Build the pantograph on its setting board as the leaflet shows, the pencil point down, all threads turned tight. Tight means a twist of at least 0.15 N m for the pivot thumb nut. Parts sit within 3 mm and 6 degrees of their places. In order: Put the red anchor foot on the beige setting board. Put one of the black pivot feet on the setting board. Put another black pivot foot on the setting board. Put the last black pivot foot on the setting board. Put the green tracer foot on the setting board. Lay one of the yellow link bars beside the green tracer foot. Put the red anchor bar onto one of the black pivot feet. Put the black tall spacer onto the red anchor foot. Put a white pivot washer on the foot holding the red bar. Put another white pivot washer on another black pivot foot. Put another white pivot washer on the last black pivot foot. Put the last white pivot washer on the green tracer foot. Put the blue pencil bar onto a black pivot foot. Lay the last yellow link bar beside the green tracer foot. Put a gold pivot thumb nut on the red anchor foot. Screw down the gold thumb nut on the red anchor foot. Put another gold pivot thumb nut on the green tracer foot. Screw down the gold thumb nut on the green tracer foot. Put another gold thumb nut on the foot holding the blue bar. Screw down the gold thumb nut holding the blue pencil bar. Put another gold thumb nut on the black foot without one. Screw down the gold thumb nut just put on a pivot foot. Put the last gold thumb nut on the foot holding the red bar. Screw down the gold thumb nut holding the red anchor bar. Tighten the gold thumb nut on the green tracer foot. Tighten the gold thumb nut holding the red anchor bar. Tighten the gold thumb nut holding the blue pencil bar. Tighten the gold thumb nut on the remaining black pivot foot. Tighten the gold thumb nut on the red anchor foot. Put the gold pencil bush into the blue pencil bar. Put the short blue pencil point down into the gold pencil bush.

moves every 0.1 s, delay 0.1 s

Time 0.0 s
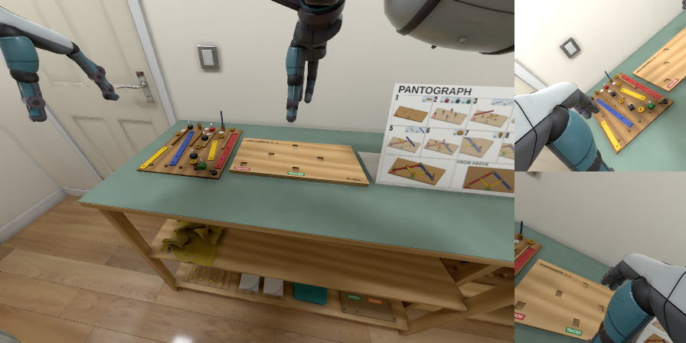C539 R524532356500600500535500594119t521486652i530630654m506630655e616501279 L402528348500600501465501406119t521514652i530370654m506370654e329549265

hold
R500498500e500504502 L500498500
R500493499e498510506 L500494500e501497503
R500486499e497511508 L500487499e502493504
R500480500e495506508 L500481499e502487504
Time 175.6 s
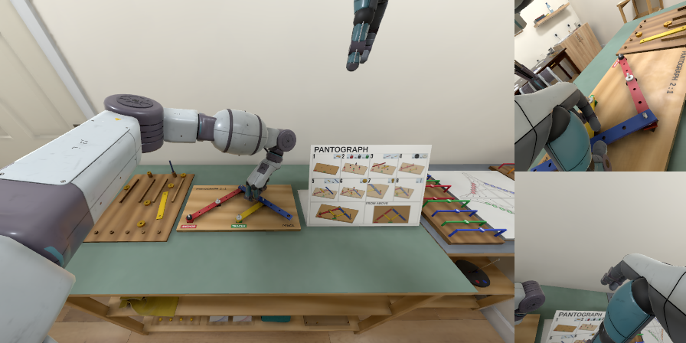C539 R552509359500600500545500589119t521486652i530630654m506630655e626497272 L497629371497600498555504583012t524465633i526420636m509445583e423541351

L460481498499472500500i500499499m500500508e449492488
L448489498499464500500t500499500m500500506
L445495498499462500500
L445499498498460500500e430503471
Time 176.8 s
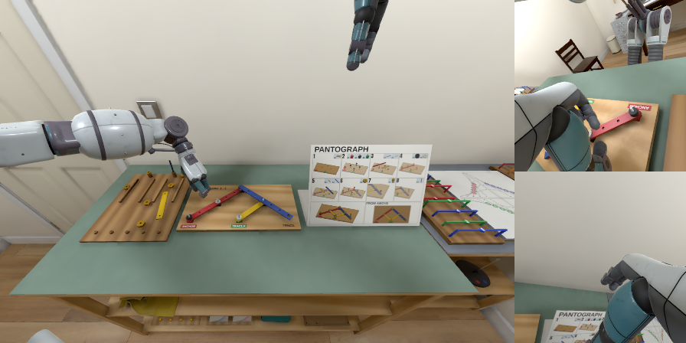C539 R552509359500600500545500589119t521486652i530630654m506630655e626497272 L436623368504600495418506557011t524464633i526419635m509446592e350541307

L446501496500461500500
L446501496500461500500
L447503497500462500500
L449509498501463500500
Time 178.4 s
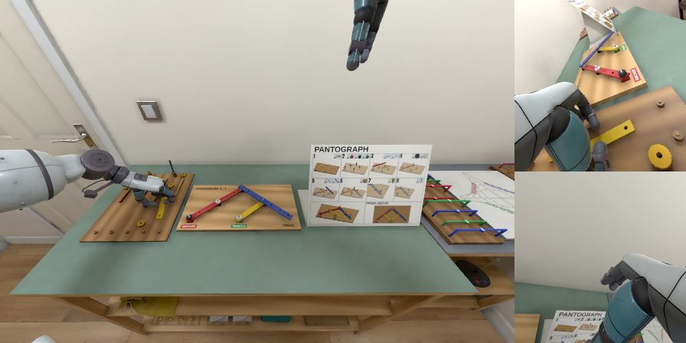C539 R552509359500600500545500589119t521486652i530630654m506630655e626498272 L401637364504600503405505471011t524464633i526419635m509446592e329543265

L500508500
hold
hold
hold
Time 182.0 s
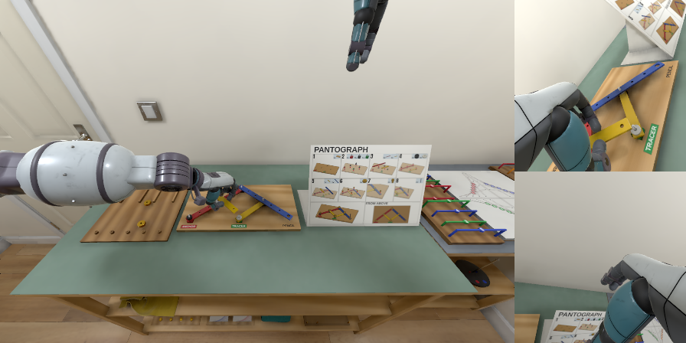C539 R552509359500600500545500589119t521486652i530630654m506630655e626498272 L472623356503600506439507421007t524461633i526425636m509444578e346545302

L505515498
hold
hold
L500500500
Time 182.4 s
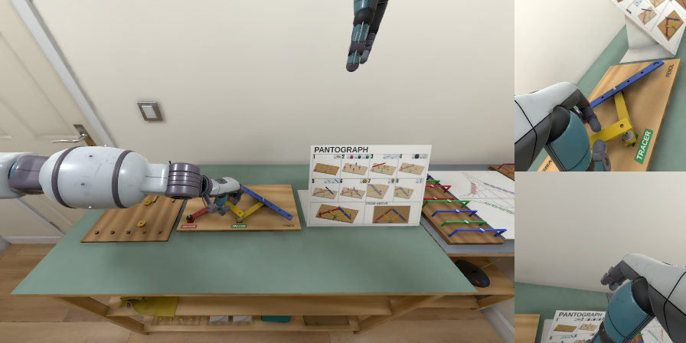C539 R552509359500600500545500589119t521486652i530630654m506630655e626498272 L474627356503600507440507420007t524461633i526425636m509444578e348546304

hold
hold
L498500501498500499500
L497500501496500498500
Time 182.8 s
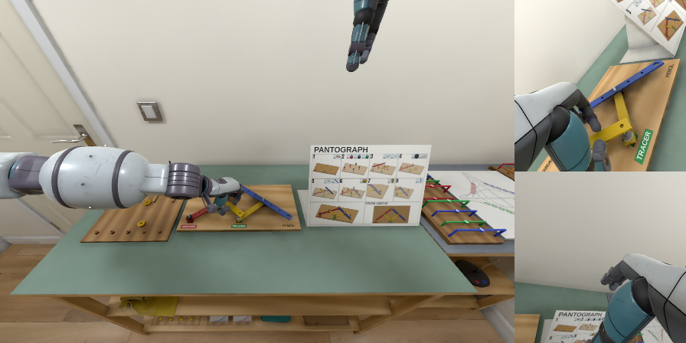C539 R552509359500600500545500589119t521486652i530630654m506630655e626498272 L474627356503600506440506420007t524461633i526425636m509444578e348546304

L497501501496500498500
L498503500497500498500
L499503500
hold
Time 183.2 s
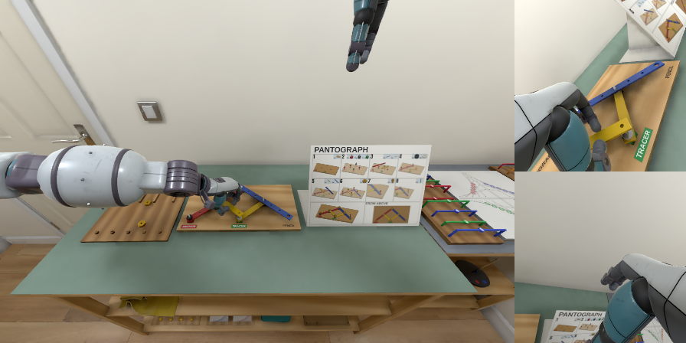C539 R552509359500600500545500589119t521486652i530630654m506630655e626498272 L473628356505600502440505420007t524461633i526425636m509444578e347546303

hold
L500502500
L500504499501500500500
L499505499
L499505500
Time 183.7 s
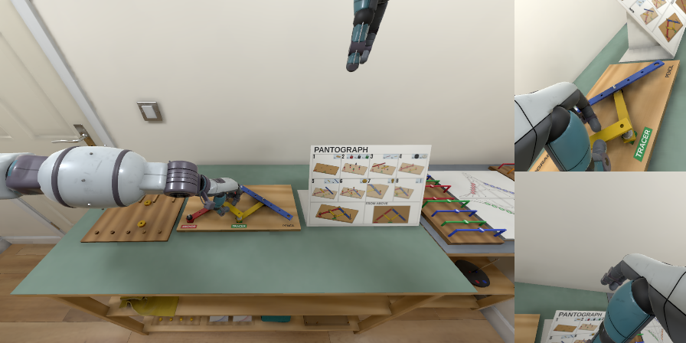C539 R552509359500600500545500589119t521486652i530630654m506630655e626498272 L473629356505600502440505420007t524461633i526425636m509444578e347547303

hold
hold
L501500500
hold
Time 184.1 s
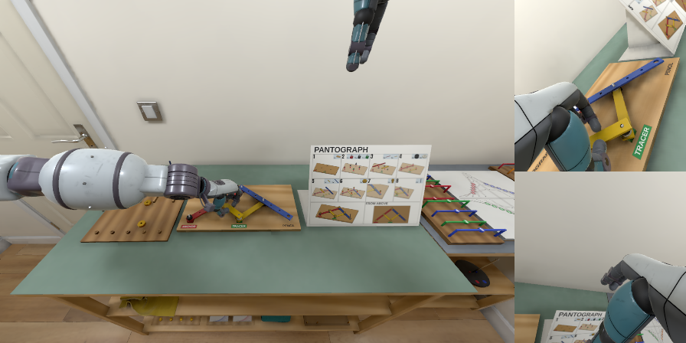C539 R552509359500600500545500589119t521486652i530630654m506630655e626498272 L473630356505600503440505420007t524461633i526425636m509444578e347547303

hold
L500505500499500501500
L500509500498500502500
L500508500
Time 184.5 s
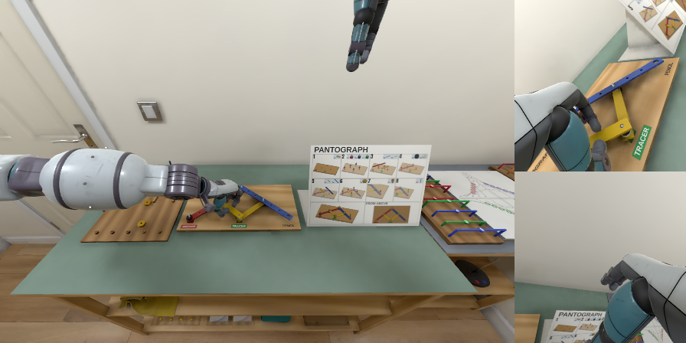C539 R552509359500600500545500589119t521486652i530630654m506630655e626498272 L473632356505600502440504420007t524461633i526425636m509444578e348547304

hold
L500501500
hold
hold
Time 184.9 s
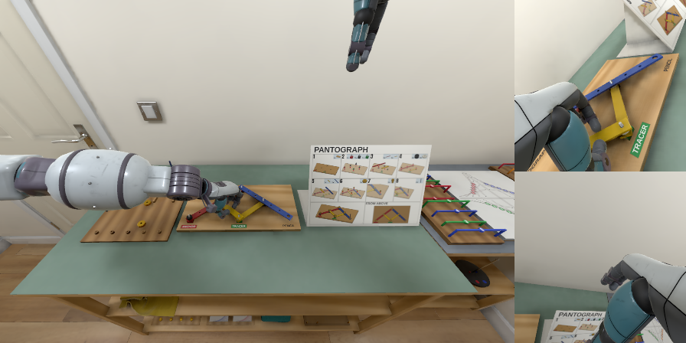C539 R552509359500600500545500589119t521486652i530630654m506630655e626498272 L473633356504600501440503420007t524461633i526425636m509444578e348548304

Lt501496498i501504498
L500501500500499500500t499500500i500501500
Lt500501500i500499500
L500500500500500500500t500501500
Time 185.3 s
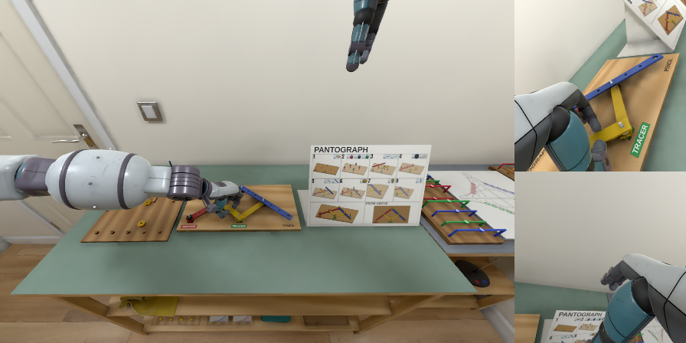C539 R552509359500600500545500589119t521486652i530630654m506630655e626498272 L473633356504600501441503420008t524462633i527424636m509444578e348548304

Lt500502500i500498500
L500498500t500502500i500498500
L497491500500501500500t500505500i499494500m500501505
L491482499500502500500t500506500i499492500m500502509
L476478497500506500500t500504500m500501510
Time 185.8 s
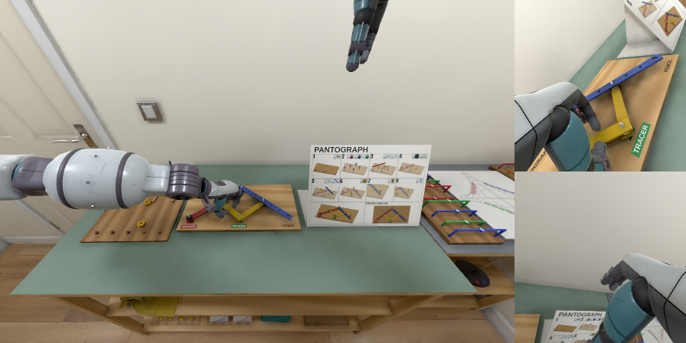C539 R552509359500600500545500589119t521486652i530630654m506630655e626498272 L472630355504600501439503421014t524467633i526419636m509445583e347546302

L461480494500511501500m500500509
L449486493500514501500
L445491493500514501500
L444496493500514501500m500500502
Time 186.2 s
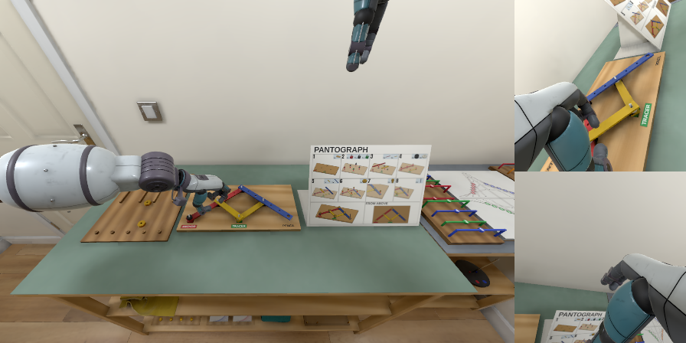C539 R552509359500600500545500589119t521486652i530630654m506630655e626498272 L454623353502600501427503432018t524468633i525415636m509446592e335543283

L446499494499514501500e480497450
L446500494499515501500e483499454
L445500494500515501500e488500457
L442499494500515500500e489499457
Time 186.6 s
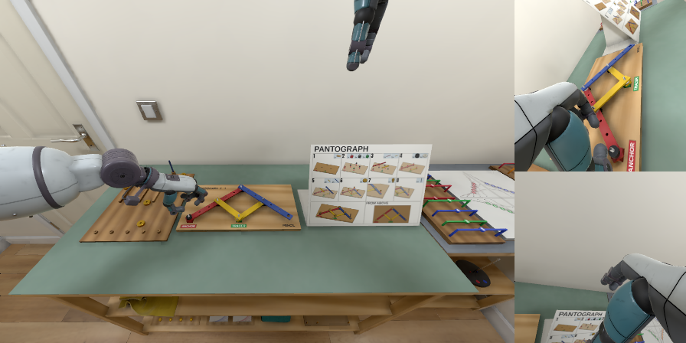C539 R552509359500600500545500589119t521486652i530630654m506630655e626498272 L432622350501600502415502447018t524468633i525415636m509446593e328542263

L439502492500516501500e492500462
L437502492500516501500e494502465
L437505493500517502500e495503470
L440511493499516501500
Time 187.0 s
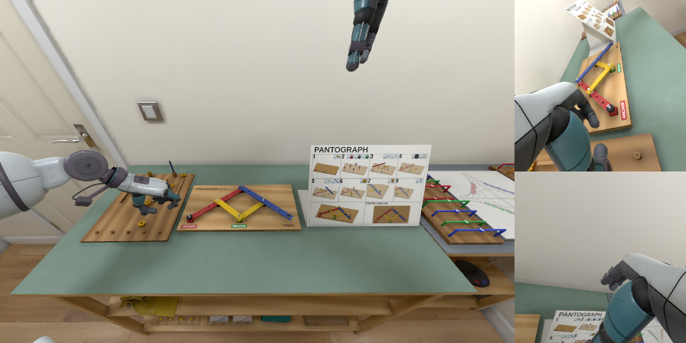C539 R552509359500600500545500589119t521486652i530630654m506630655e626498272 L408623347500600503406501467018t524468633i525415636m509446593e326542248

L448515494499514501500
L463520496499509501500
L479522498500505502500
L492516499
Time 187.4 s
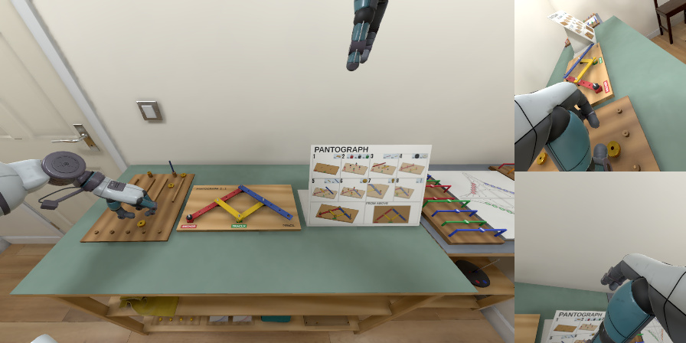C539 R552509359500600500545500589119t521486652i530630654m506630655e626498272 L392630345500600503402501481018t524468633i525415636m509446593e325543245

L498507500500501501500
hold
hold
hold
L500509498
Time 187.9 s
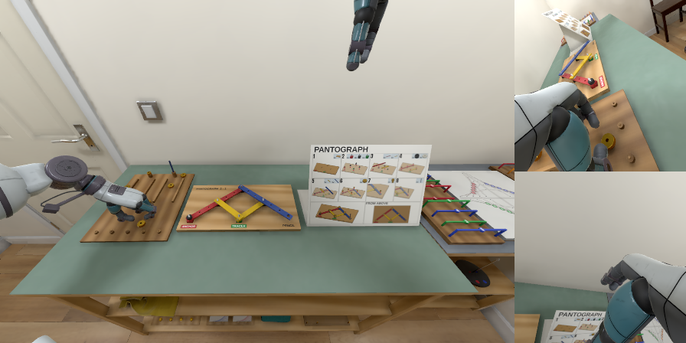C539 R552509359500600500545500589119t521486652i530630654m506630655e626498272 L391632345499600503402500482018t524468633i525415636m509446593e325543246

L500517496500500499500e500505500
L499520496e500503501
L499514499e500503501
L500508500e500500502
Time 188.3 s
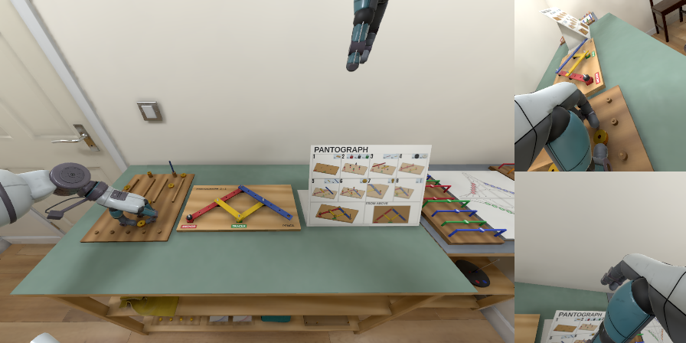C539 R552509359500600500545500589119t521486652i530630654m506630655e626498272 L391639344500600503402501482018t524468633i525415636m509446593e325544246

hold
hold
hold
Lt500498500i500502500
Lt500495500i500505500
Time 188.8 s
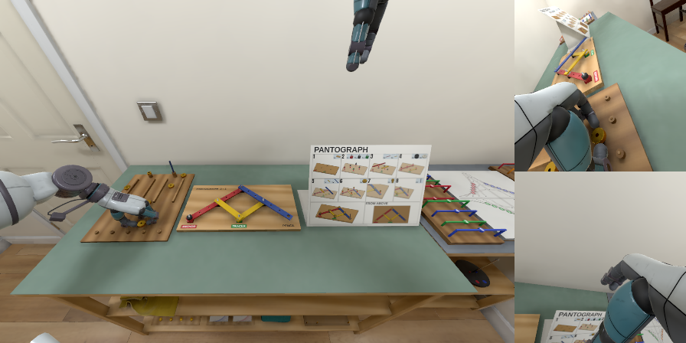C539 R552509359500600500545500589119t521486652i530630654m506630655e626498272 L391640344500600503402501482017t524468633i526415635m509446593e325544247

hold
Li500505500
Li500505500
Lt500503500i500502500
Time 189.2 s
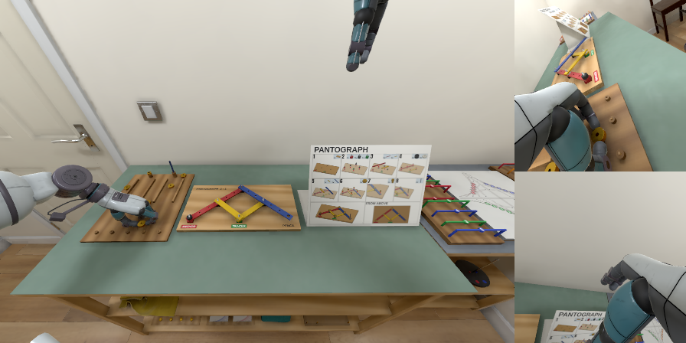C539 R552509359500600500545500589119t521486652i530630654m506630655e626498272 L391640344500600503402501482011t524464634i526420636m509446593e325544247

Lt500501499i500502499m500500499
Lt501497498i501504498m500500496
Lt501494498i501506497
Lt501495498m500500496
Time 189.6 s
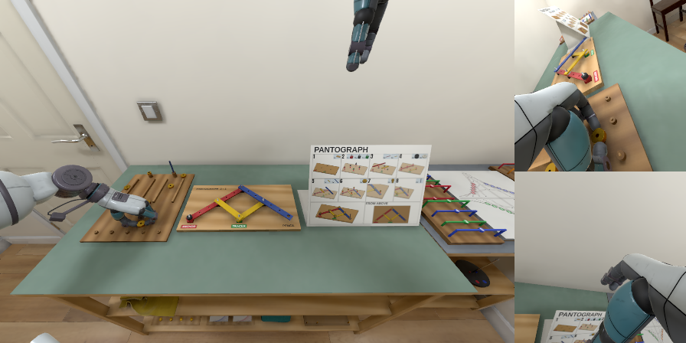C539 R552509359500600500545500589119t521486652i530630654m506630655e626498272 L391640344500600503402501482010t524465633i526423635m509446591e325544247

Lt500494498i501507497m500500496
Li501506498m500500496
Lm500500496
Lt500494498i501506498m500500496
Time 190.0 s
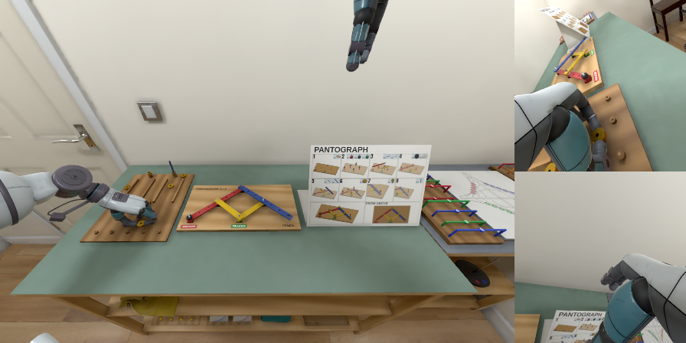C539 R552509359500600500545500589119t521486652i530630654m506630655e626498272 L391640344500600503402501482009t524464633i526424635m509445586e325544247

L501493500m500500496
L501481500
L507467501500499500500m500500497
L517457502500498500500
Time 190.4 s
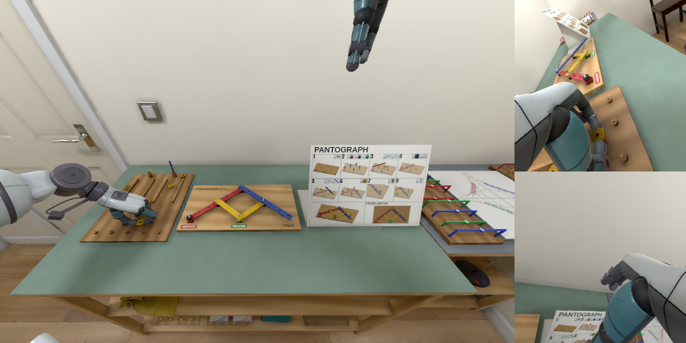C539 R552509359500600500545500589119t521486652i530630654m506630655e626498272 L391635344500600503402501482009t524463633i526423635m509445581e325543244

L533458504500496500500m500499498
L548468507499494500500e502498517
L559482509499493500500e504500529
L565492511500493500500e506500538
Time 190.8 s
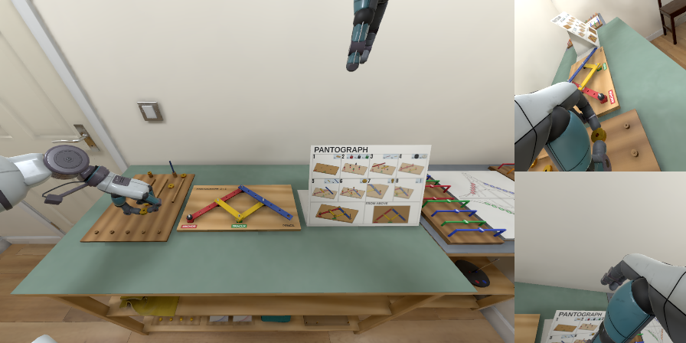C539 R552509359500600500545500589119t521486652i530630654m506630655e626498272 L406620346500600502403500475009t524463633i526423635m509445579e326542250

L564503510500493500500e507499541
L560511509500493499500
L547518506500495499500
L528521503501497499500
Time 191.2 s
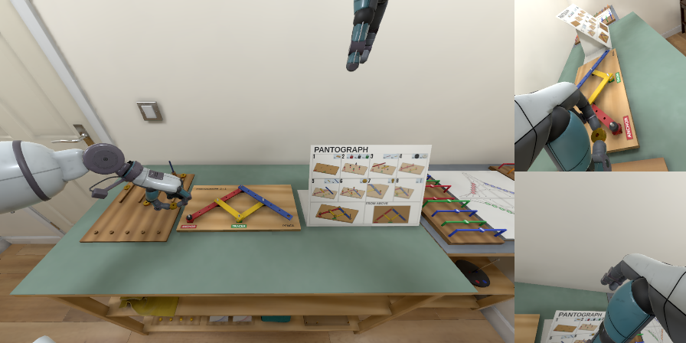C539 R552509359500600500545500589119t521486652i530630654m506630655e626498272 L430621350499600502406500466009t524463633i526423635m509444579e329542267

L511519501
L502511500
hold
hold
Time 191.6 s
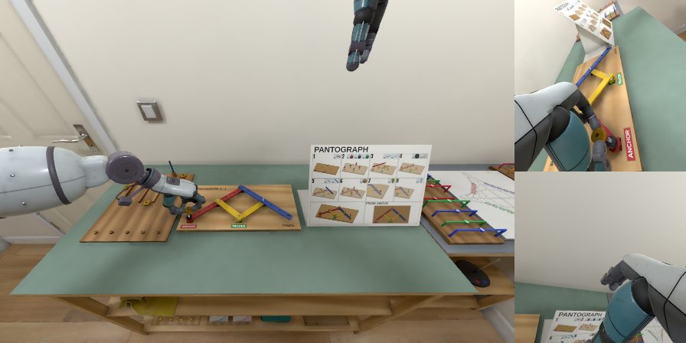C539 R552509359500600500545500589119t521486652i530630654m506630655e626498272 L436627351500600502406501465009t524463633i526423635m509444579e331542270

hold
L500502496
L500503492500500499500
L500504492
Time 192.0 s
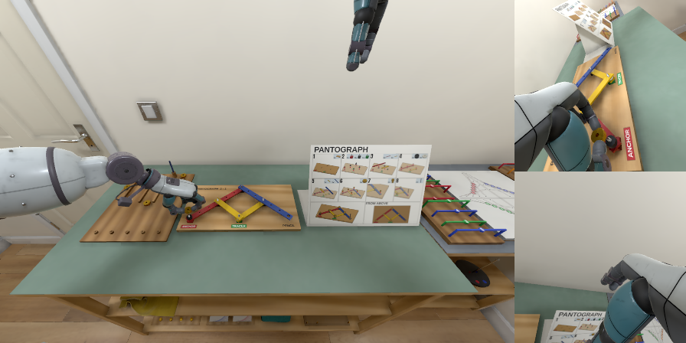C539 R552509359500600500545500589119t521486652i530630654m506630655e626498272 L435628350500600502406501465009t524463633i526423635m509444579e330542269

L500504496
L500505499
L500505500
hold
